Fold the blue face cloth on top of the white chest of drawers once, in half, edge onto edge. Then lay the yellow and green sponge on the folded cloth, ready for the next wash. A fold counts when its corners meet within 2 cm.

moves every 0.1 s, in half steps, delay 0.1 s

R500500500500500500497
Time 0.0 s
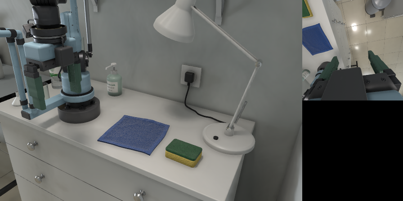C526 R448563379500600500450500413094

R505504507
R515512521500498500490
R528526539
R543538560500498500490
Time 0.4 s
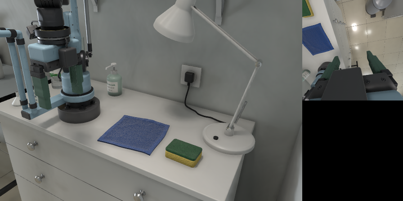C526 R450565382500600500451500413084

R553546571500496500500
R558550578500494500492
R560552583
R559552585502496500492
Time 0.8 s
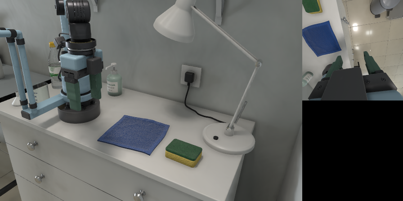C526 R460574397500600499453499412068

R559552585502496498500
R560550583502494498492
R560550581
R562552583500496500492
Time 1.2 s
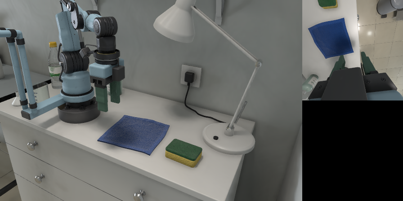C526 R472585414500600500456500410052

R562552583500496500500
R564552583500494498492
R560554581502494498500
R560558581502496498495
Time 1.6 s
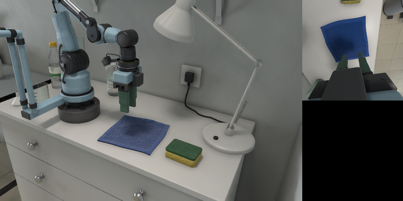C526 R484596431500600499459499409036

R555564572502496500500
R549572563
R532566542502496498500
R519554523
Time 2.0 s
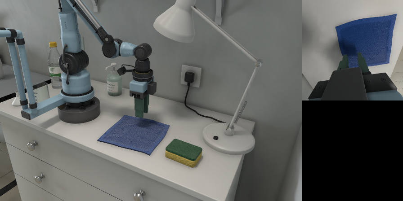C526 R494610446499600500461499408031

R507534507
R502516502500500500500
hold
hold
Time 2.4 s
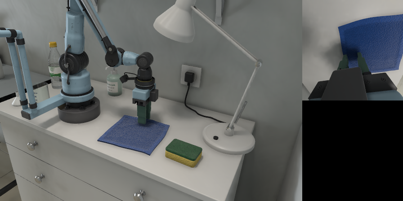C526 R495616447500600500462500407031

hold
R502502500
R504506501
R504510501
R502512500
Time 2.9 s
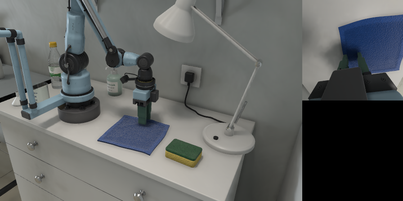C526 R496617448500600500462500407031

R500512500
R500512500
R500512500500502500497
R500500500500500500500
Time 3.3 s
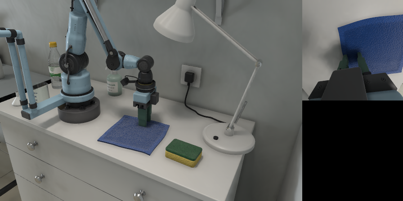C526 R496619448500600500462500407031

hold
R500502500500500500496
hold
hold
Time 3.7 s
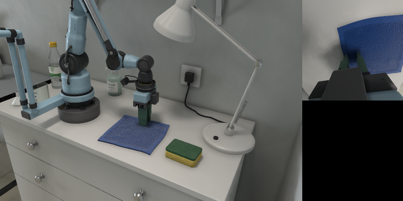C526 R496619448500600500462500407027

hold
R499500496500500500473
hold
R497502493
R497502493
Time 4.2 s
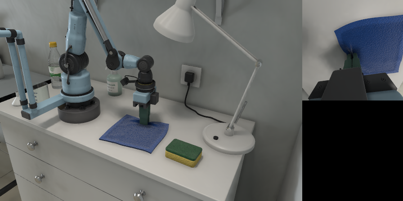C526 R496618447500600500462500407004

R497500493
R497500493
R497502493
R497502495
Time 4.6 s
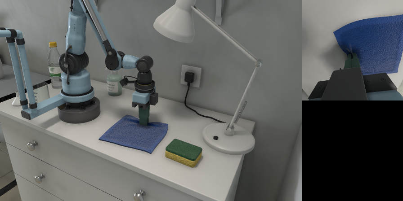C526 R495618446500600500462500408004

hold
hold
hold
R499484496502500498500
R496466489507500497500
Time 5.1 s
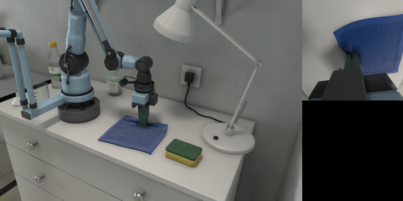C526 R495619445500600500462500408004

R491448480515500494500
R487438469520500491500
R481442456524500490500
R475456443526498488500
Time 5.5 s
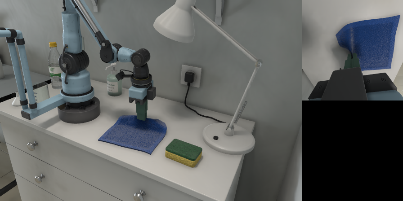C526 R493609441504599509462510408004

R472480435526498488500
R471502430524498490500
R474526435522500491500
R477544444515500494500
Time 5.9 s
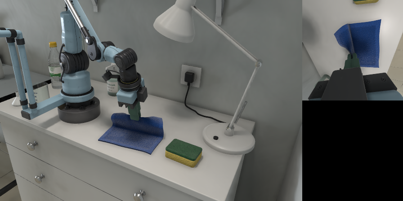C526 R488604429512595527465530411004

R484548461509500497500
R490542476
R495524491
R498508498
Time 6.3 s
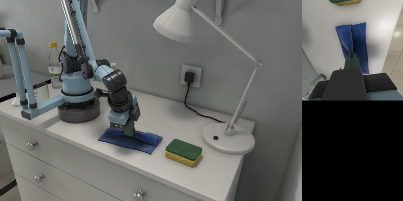C526 R485613420514593535466538414004

hold
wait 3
R500500500500500500526
hold
hold
